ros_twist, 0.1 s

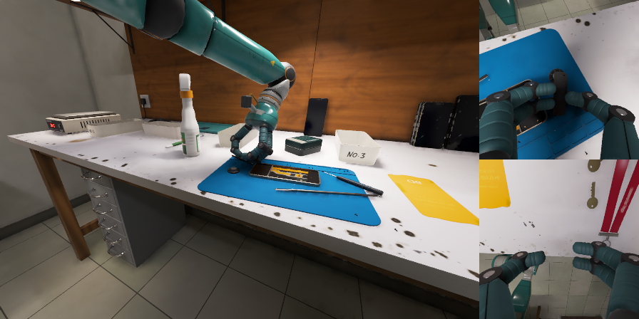R 488 -232 838, 1 -2 -100, 25 -97 3, 35, tips 0 -27 129, 12 26 130, -12 26 130. L 508 277 773, -57 13 -81, 24 97 -2, 12, tips 0 17 129, 12 -12 131, -12 -13 131. Base. Head 34 21. Camera 170 52 926, 77 53 -35, 56 -83 0

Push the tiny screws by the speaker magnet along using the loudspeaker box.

right_twist: {linear: {x: 0.000, y: 0.000, z: 0.000}, angular: {x: 0.00, y: 0.00, z: 0.00}}
right_gripper: {position: 0.035}
right_thumb: {thumb_x: 0.000, thumb_y: 0.000, thumb_z: 0.000}
right_index: {index_x: 0.000, index_y: 0.000, index_z: 0.000}
right_middle: {middle_x: 0.000, middle_y: 0.000, middle_z: 0.000}
left_twist: {linear: {x: -0.007, y: 0.001, z: 0.005}, angular: {x: 0.00, y: 0.00, z: 0.00}}
left_gripper: {position: 0.010}
left_thumb: {thumb_x: 0.000, thumb_y: 0.000, thumb_z: 0.000}
left_index: {index_x: 0.000, index_y: 0.000, index_z: 0.000}
left_middle: {middle_x: 0.000, middle_y: 0.000, middle_z: 0.000}
cmd_vel: {linear: {x: 0.000, y: 0.000}, angular: {z: 0.00}}
head: {pan: 0.00, tilt: 0.00}
